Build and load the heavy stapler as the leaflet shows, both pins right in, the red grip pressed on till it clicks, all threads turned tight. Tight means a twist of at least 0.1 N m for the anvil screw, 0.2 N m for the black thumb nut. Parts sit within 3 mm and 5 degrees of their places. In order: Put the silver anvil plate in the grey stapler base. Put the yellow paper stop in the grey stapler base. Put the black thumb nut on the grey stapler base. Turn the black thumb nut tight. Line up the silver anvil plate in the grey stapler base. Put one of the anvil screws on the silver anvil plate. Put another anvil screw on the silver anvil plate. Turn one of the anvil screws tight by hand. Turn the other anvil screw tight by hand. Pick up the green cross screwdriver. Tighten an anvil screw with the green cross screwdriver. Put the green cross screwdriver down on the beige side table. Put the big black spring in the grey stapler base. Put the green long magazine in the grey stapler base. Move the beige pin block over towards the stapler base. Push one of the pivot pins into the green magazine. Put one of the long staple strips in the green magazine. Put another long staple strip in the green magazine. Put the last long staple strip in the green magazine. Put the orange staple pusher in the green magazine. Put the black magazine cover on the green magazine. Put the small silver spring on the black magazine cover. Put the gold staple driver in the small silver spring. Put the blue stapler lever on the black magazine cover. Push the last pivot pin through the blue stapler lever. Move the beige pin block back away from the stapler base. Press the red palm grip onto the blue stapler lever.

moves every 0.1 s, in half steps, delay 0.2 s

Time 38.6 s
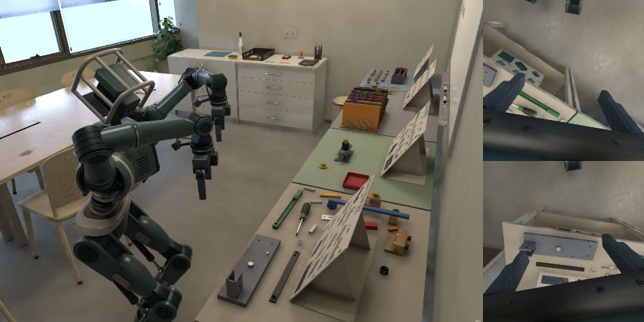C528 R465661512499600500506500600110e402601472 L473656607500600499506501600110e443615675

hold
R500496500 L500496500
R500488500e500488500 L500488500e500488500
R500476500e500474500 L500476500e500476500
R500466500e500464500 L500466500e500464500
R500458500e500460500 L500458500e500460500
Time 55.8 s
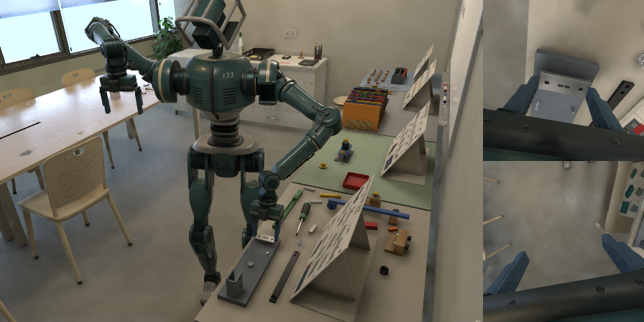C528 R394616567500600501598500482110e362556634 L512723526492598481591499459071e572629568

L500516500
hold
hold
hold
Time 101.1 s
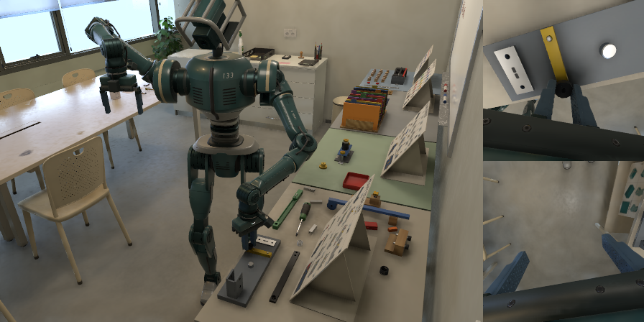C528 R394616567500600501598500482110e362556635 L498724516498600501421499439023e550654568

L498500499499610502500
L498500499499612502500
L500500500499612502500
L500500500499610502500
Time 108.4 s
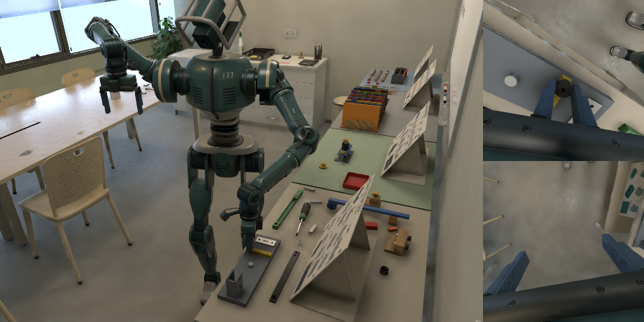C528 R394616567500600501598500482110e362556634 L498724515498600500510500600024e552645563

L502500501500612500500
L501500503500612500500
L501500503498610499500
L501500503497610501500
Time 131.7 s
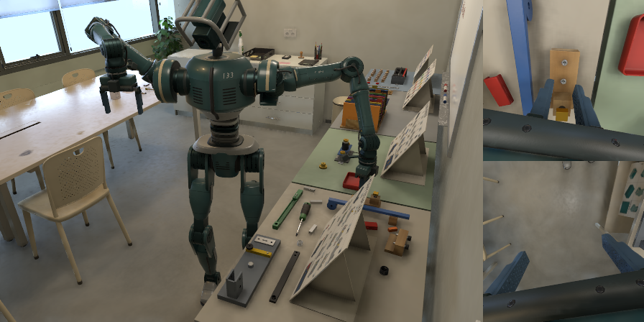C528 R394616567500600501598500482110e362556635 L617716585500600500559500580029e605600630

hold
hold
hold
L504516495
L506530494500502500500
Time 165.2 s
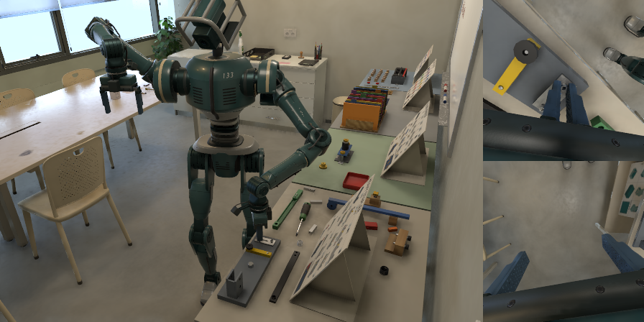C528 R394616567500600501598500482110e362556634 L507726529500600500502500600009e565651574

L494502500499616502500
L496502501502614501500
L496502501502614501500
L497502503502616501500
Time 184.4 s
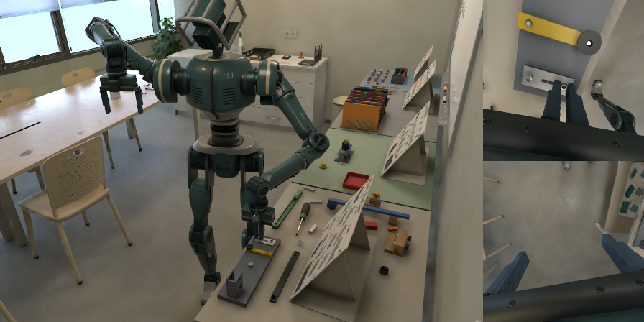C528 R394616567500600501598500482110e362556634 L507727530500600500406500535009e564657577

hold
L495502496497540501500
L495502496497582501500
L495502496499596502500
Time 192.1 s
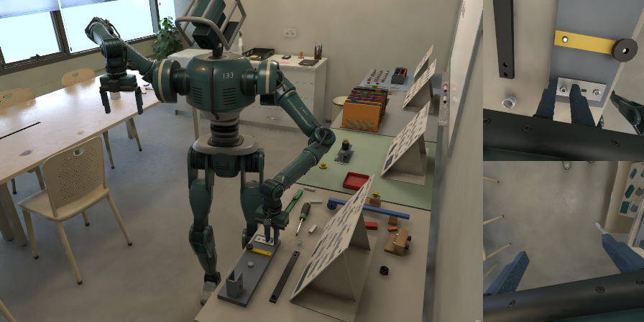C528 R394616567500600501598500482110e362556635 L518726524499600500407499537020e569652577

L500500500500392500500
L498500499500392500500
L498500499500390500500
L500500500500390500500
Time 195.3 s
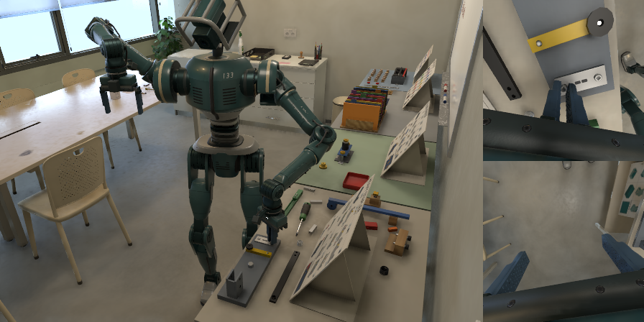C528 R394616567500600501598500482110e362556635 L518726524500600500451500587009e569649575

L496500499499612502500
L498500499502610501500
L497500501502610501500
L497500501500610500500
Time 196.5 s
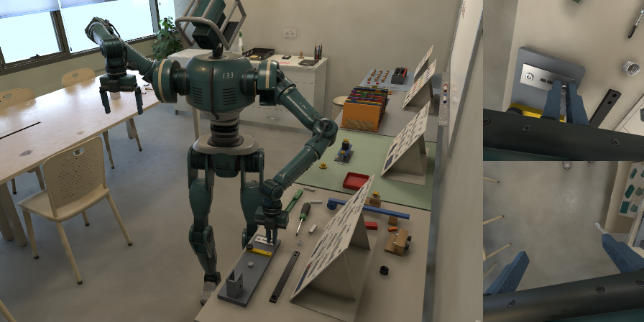C528 R394616567500600501598500482110e362556635 L518727524499600499592501460012e570641571

L500500500500492500500
L500500500500452500500
L500500500500412500500
L500500500500394500500
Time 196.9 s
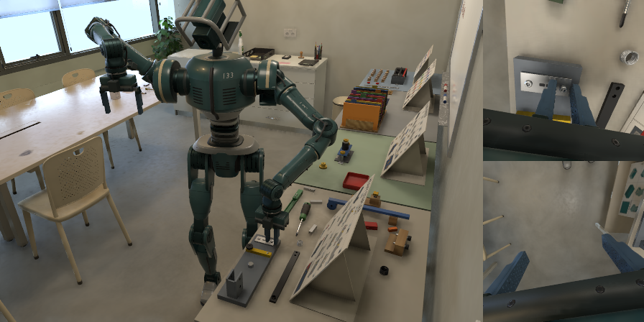C528 R394616567500600501598500482110e362556635 L518727524500600499587500452021e570641570

L500500500500390500500
L500500500500390500500
L500500500500390500500
L500500500500390500500
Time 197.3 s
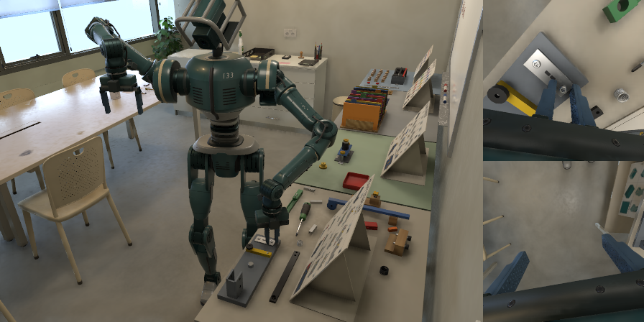C528 R394616567500600501598500482110e362556635 L518727524500600500597500525021e570643572

L498500499498392499500
L499500497498392499500
L500500500500390500500
L502500501500390500500
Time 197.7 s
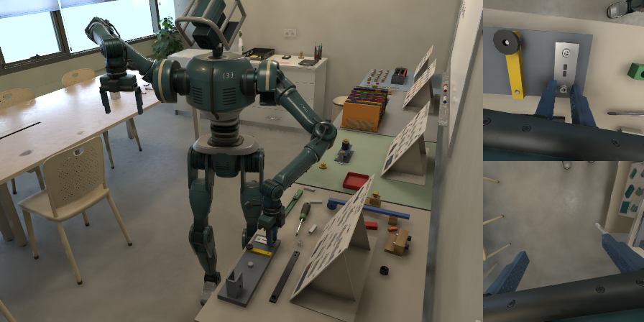C528 R394616567500600501598500482110e362556635 L518726524500600500555500583021e570646573

L500500500498390499500
L500500500498390499500
L500500500499392502500
L500500500499392502500
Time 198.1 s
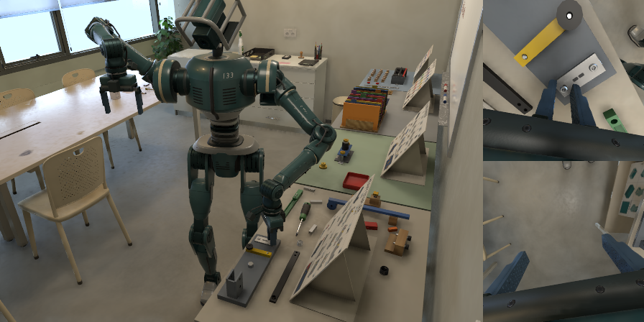C528 R394616567500600501598500482110e362556635 L518726524500600500475500597021e569649575

L500500500500390500500
L498500499500390500500
L498500499500390500500
L500500500501390498500
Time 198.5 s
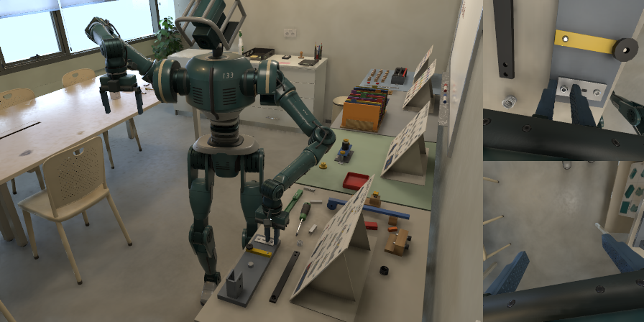C528 R394616567500600501598500482110e362556635 L518726524499600500407499537021e569652577

L500500500500392500500
L500500500500392500500
L500500500500390500500
L500500500500390500500
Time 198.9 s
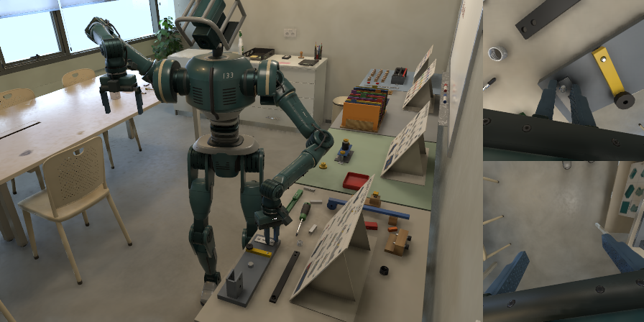C528 R394616567500600501598500482110e362556635 L518726524499600500410499456021e568656579

L500500500500398500500
L498500499500438500500
L500502500500478500500
hold
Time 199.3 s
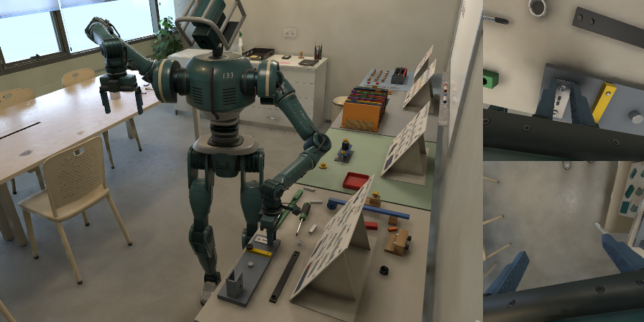C528 R394616567500600501598500482110e362556635 L518726524499600500470499404021e566659582

hold
L500500500500456500500
L500498500500416500479
L499500502500438500500
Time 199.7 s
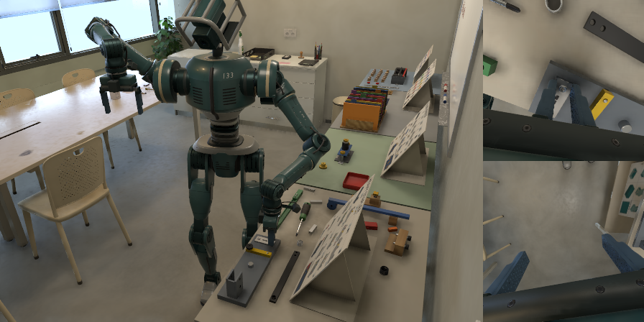C528 R394616567500600501598500482110e362556635 L518727524499600500480500402021e566660582

hold
hold
L498500499500500500500
hold
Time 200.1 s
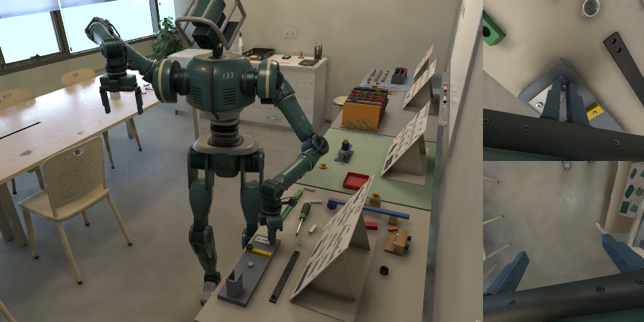C528 R394616567500600501598500482110e362556635 L518726524499600500521500402010e564662583

L498500499500508500500
L498500499500546500500
L500500500500588500500
L500500500500606500500
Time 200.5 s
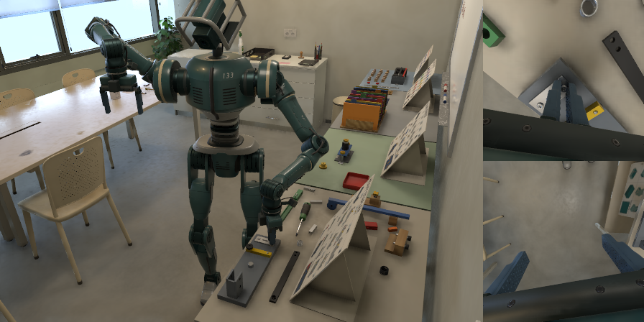C528 R394616567500600501598500482110e362556634 L518726524499600500519500402009e564662583

L501500498500610500500
L501500498500610500500
L501500498500608500500
L501500498500608500500
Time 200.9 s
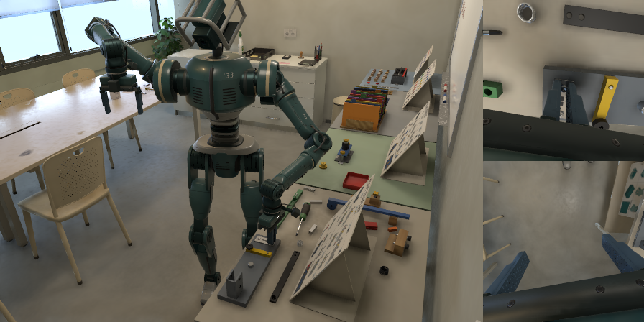C528 R394616567500600501598500482110e362556635 L518726524499600500447499415009e567658581

L501500498500610500500
L499500497500610500500
L499500497498610499500
L499500497498610499500
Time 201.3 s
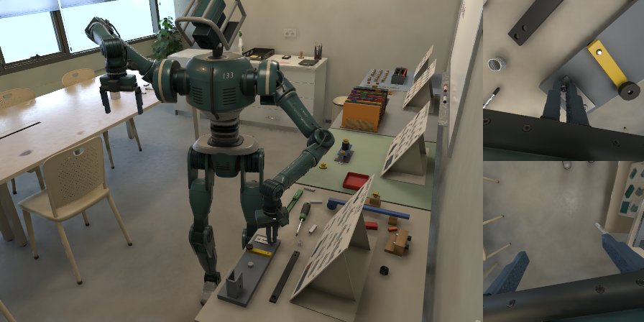C528 R394616567500600501598500482110e362556635 L518726524499600500400499492009e568654578

L499500497500610500500
L499500497500608500500
L498500499500608500500
L498500499500610500500
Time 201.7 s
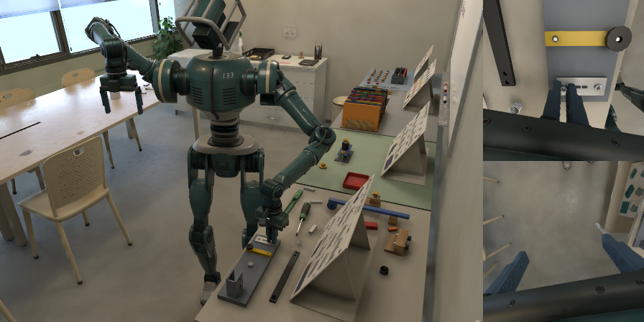C528 R394616567500600501598500482110e362556635 L518726524500600500427500569009e569650576

L498500499500610500500
L498500499502610501500
L498500499502610501500
L500500500500610500500
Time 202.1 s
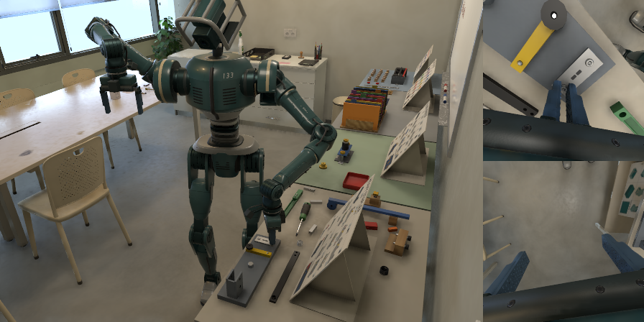C528 R394616567500600501598500482110e362556635 L518726524500600499492501600009e570647574

L500500500500610500500
L500500500502608501500
L499500502502608501500
L499500502500610500500
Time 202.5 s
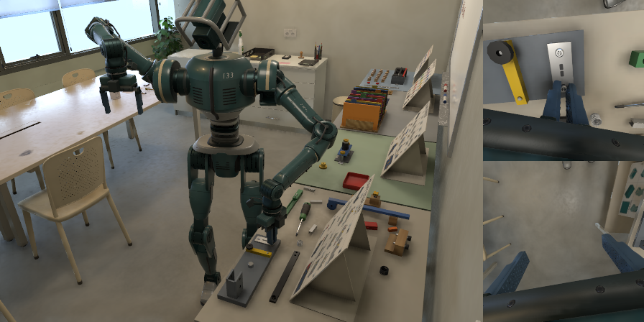C528 R394616567500600501598500482110e362556635 L518726524500600499576501565009e570645573

L499500502500610500500
L499500502500610500500
L501500503500602500512
L501500503501564498500
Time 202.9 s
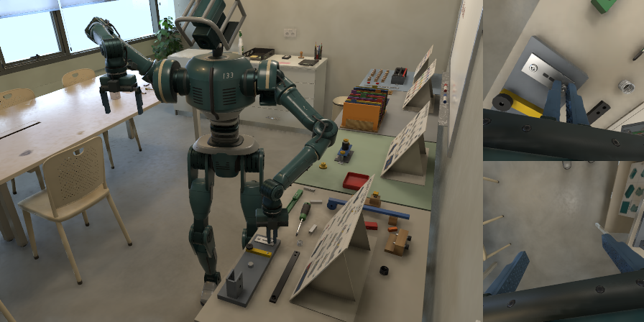C528 R394616567500600501598500482110e362556635 L518726524499600499599501488009e570642571

hold
hold
L501500498500492500500
L501500498500454500500
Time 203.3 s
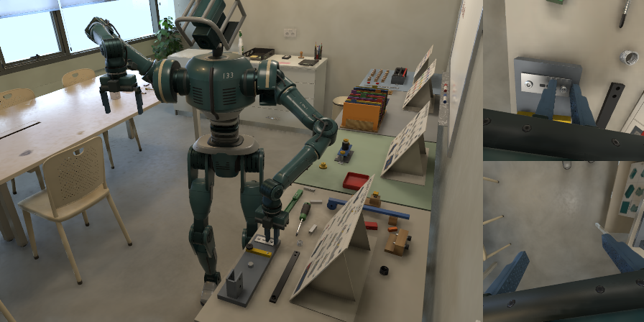C528 R394616567500600501598500482110e362556635 L518726524500600499587500451021e570641570

L500500500500412500500
L498500499500394500500
L500500500500390500500
L500500500499390502500
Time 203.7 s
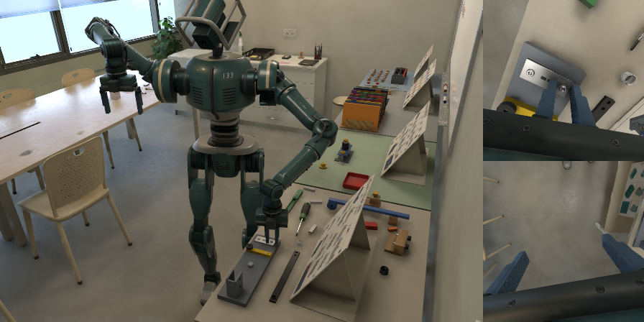C528 R394616567500600501598500482110e362556635 L518726524500600500600500494021e570642571

L500500500499390502500
L500500500500390500500
L500500500500392500500
L498500499500392500500
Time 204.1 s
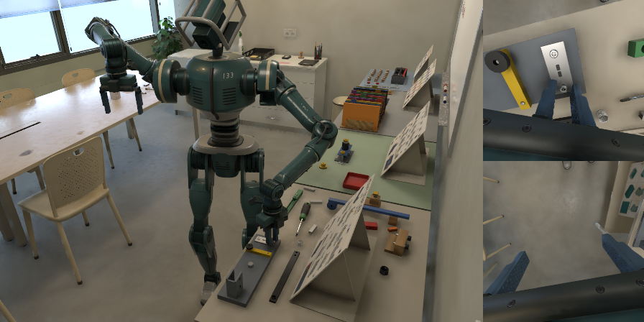C528 R394616567500600501598500482110e362556635 L518726524499600500578501562021e570644573

L499500502500390500500
L500500500500390500500
L500500500500390500500
L500500500500390500500
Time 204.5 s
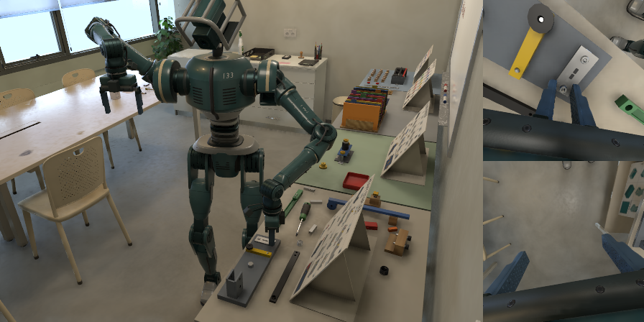C528 R394616567500600501598500482110e362556635 L518726524499600500506500600021e570647574

L500500500500392500500
L501500498498392499500
L500500500501398498500
L500500500500436500500
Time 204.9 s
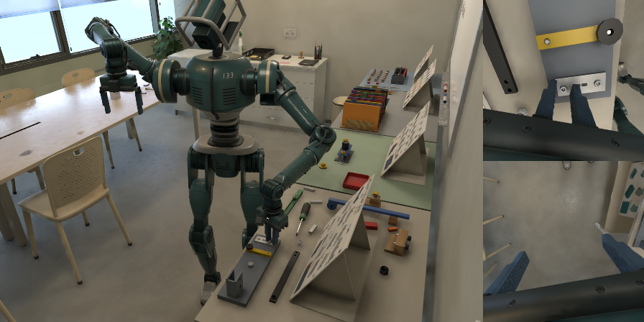C528 R394616567500600501598500482110e362556635 L518726524499600500423499564021e569650576

L498500499500478500500
L500500500
hold
L500500500500494500500
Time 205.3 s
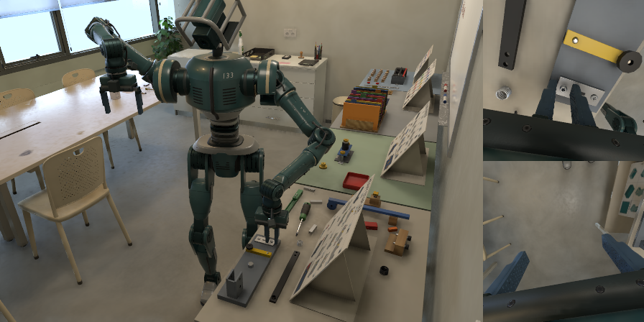C528 R394616567500600501598500482110e362556635 L518726524499600500405499530021e569652577

L500502500500454500500
L500502500500412500500
L500502500500394500500
L500500500498392499500
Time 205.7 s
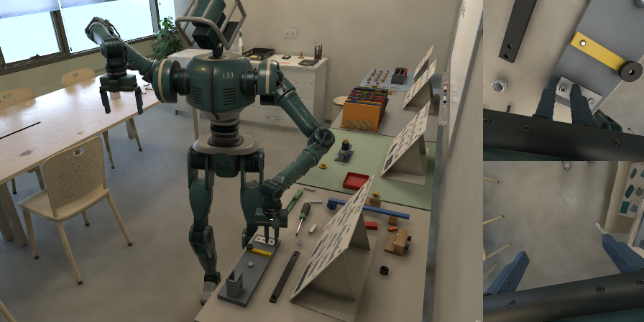C528 R394616567500600501598500482110e362556635 L518727524499600500400499506021e568653577

L500500500500390500500
L498500499500390500500
L500500500500390500500
L500500500500390500500
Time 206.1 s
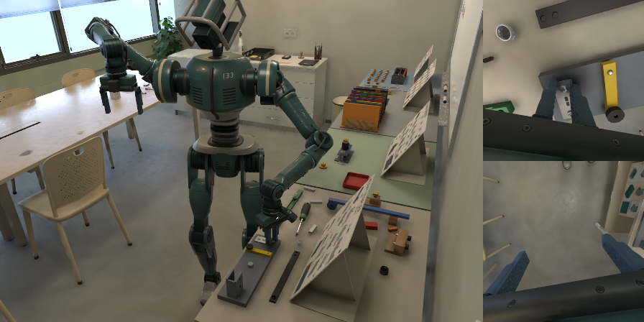C528 R394616567500600501598500482110e362556635 L518727524499600500428499430021e567656580

L500500500500392500500
L500502500500400500479
L500500500500436500500
L500500500
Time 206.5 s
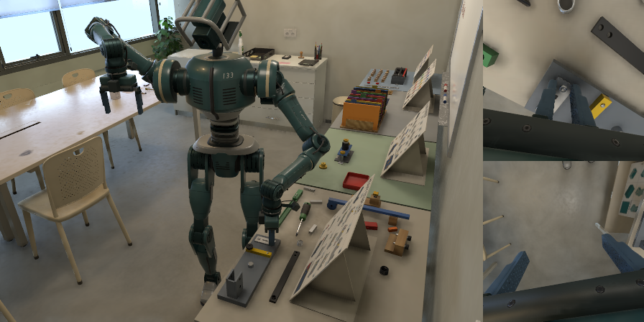C528 R394616567500600501598500482110e362556635 L518727524499600500502500400021e565661582

hold
L501500498500508500500
L501500498500546500500
L500500500500588500500
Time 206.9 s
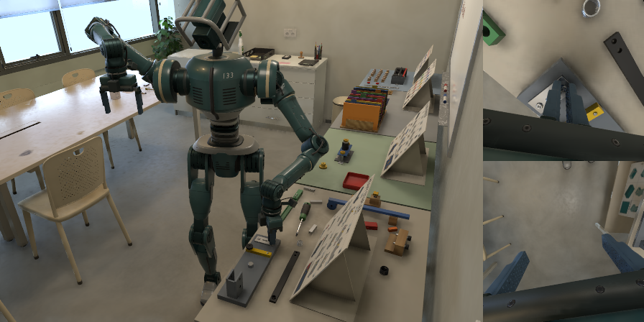C528 R394616567500600501598500482110e362556635 L518727524499600500521500402009e564662583

L501500498500606500500
L501500498500610500500
L501500498498610499500
L501500498498610499500
